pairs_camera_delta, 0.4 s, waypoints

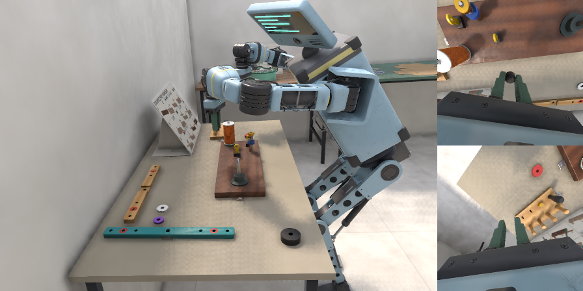R 132 -292 1734, 7 92 38, -55 35 -76, 20. L -8 -78 1340, 7 92 38, -39 38 -84, 21. Base. Camera 617, -7 -92 -38

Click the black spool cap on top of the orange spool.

R: position x=+0 y=-1 z=+0 rotation rx=+0.0 ry=+0.0 rz=+0.0 | L: position x=+40 y=-66 z=+112 rotation rx=+0.1 ry=+0.0 rz=-0.1 grip=-20
